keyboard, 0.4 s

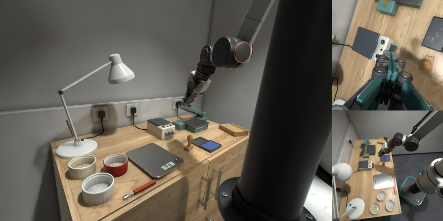R 115 139 733, -22 81 54, 65 53 -54, 0. Camera 385, 2 25 97, 100 -7 0

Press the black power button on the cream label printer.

> f28
